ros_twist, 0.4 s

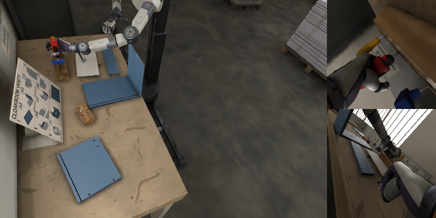R 367 49 915, 32 34 -88, 61 64 47, 0, tips 21 44 80, 17 47 124, 6 44 75, -10 41 66, -23 39 60. L 810 303 1003, 98 20 -7, -19 98 10, 51, tips 15 -13 124, 21 -79 125, 4 -80 125, -12 -81 122, -28 -82 109. Base. Camera 719 1577 1888, -38 -53 -76, -90 41 16

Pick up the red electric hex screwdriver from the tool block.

right_twist: {linear: {x: 0.000, y: 0.000, z: 0.000}, angular: {x: 0.00, y: 0.00, z: 0.00}}
right_gripper: {position: 0.000}
right_thumb: {thumb_x: 0.000, thumb_y: 0.000, thumb_z: 0.000}
right_index: {index_x: 0.000, index_y: 0.000, index_z: 0.000}
right_middle: {middle_x: 0.000, middle_y: 0.000, middle_z: 0.000}
right_ring: {ring_x: 0.000, ring_y: 0.000, ring_z: 0.000}
right_little: {little_x: 0.000, little_y: 0.000, little_z: 0.000}
left_twist: {linear: {x: 0.000, y: 0.000, z: 0.000}, angular: {x: 0.00, y: 0.00, z: 0.00}}
left_gripper: {position: 0.038}
left_thumb: {thumb_x: 0.000, thumb_y: -0.013, thumb_z: 0.000}
left_index: {index_x: 0.000, index_y: 0.016, index_z: 0.000}
left_middle: {middle_x: 0.000, middle_y: 0.016, middle_z: 0.000}
left_ring: {ring_x: 0.000, ring_y: 0.016, ring_z: 0.000}
left_little: {little_x: 0.000, little_y: 0.013, little_z: 0.000}
cmd_vel: {linear: {x: 0.000, y: 0.000}, angular: {z: 0.000}}
